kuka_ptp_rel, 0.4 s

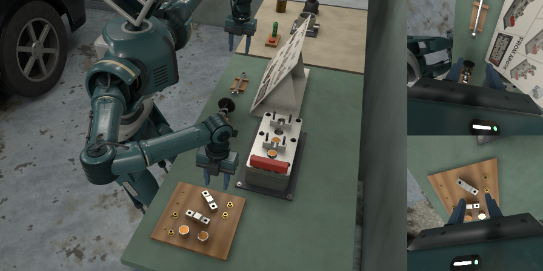R joints 92 70 -87 113 -88 93 -48, 408 -326 966, 0 1 -100, 100 0 0, 44. L joints 145 64 -122 128 -61 92 -32, 316 256 1080, 0 0 -100, 100 0 0, 52. Torso joints 374. Base. Camera 616 -1061 1823, -24 71 -66, 95 32 0

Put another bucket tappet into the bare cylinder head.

R: PTP_REL {A1 -5.31, A2 15.27, A3 -0.97, A4 0.09, A5 -2.97, A6 -5.43, A7 -15.24}
